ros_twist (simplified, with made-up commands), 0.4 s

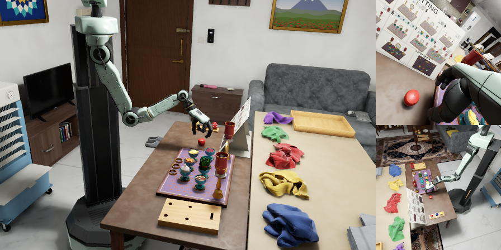R 358 511 891, 1 0 -100, 80 60 0, 65, tips 19 14 149, 31 98 150, 8 98 150, -13 48 80. Base. Camera 1737 -414 1642, -79 47 -39, 50 87 5

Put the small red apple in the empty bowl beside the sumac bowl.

twist: {linear: {x: -0.085, y: 0.082, z: -0.060}, angular: {x: 0.00, y: 0.00, z: 0.00}}
gripper: {position: 0.065}
thumb: {thumb_x: 0.000, thumb_y: 0.000, thumb_z: 0.000}
index: {index_x: 0.000, index_y: 0.000, index_z: 0.000}
middle: {middle_x: 0.000, middle_y: 0.000, middle_z: 0.000}
ring: {ring_x: 0.000, ring_y: 0.000, ring_z: 0.000}
cmd_vel: {linear: {x: 0.000, y: 0.000}, angular: {z: 0.000}}
